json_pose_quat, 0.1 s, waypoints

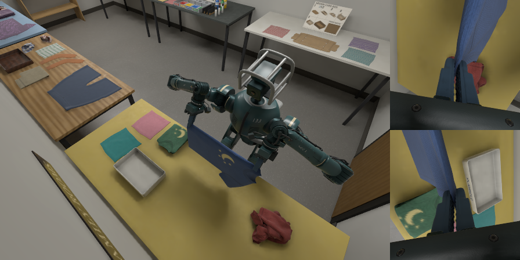R 382 -200 356, 46 1 -89, 89 -1 46, 5. L 380 200 353, 46 1 -89, -89 -1 -46, 5. Base. Camera 846 252 1125, -46 -41 -78, -65 76 -2
{"right": {"position": [0.382, -0.200, 0.356], "rotation": [0.165, 0.689, 0.685, 0.172], "gripper": 0.005}, "left": {"position": [0.380, 0.200, 0.353], "rotation": [0.170, -0.691, 0.683, -0.167], "gripper": 0.005}, "base": [0.000, 0.000, 0.000]}

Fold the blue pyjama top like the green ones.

{"right": {"position": [0.381, -0.200, 0.358], "rotation": [0.164, 0.689, 0.686, 0.166], "gripper": 0.007}, "left": {"position": [0.379, 0.200, 0.355], "rotation": [0.169, -0.692, 0.683, -0.162], "gripper": 0.006}}
